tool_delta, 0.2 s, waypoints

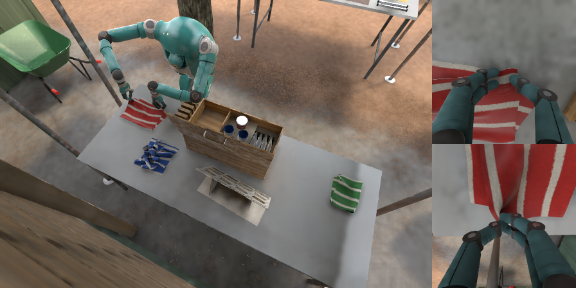R -705 1311 1155, -1 100 0, -39 -1 -92, 0, tips 0 -1 144, 12 1 144, -12 2 146. L -473 1364 1103, -1 100 1, 92 2 -39, 17, tips 0 18 145, 12 -17 147, -12 -17 146. Base. Camera 1382, -3 87 49, 100 3 0

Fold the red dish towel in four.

R500500500t500513492i500493497m500488493 L500500502500500500492t500495500i500505500m500504501 B500500500
